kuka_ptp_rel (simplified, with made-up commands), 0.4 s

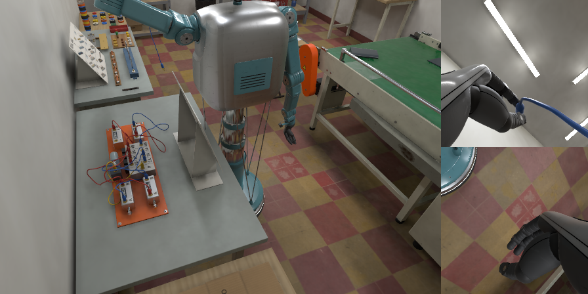R joints -14 14 0 33 0 -23 0, -22 -415 569, -68 -22 -70, 73 -11 -67, 25, tips 15 27 124, 21 67 125, 4 67 126. L joints 23 122 -29 119 108 70 -5, 429 408 1552, 95 -21 25, 28 12 -95, 3, tips 12 -33 124, 16 -56 125, 7 -45 64. Torso joints 436. Base. Camera -1169 557 1795, 69 -28 -67, -37 -93 2

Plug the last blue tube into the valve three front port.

R: GRIP(25.3)
L: GRIP(0.0)
L: SET_index({index_x 0.1, index_y -1.1, index_z 1.4})
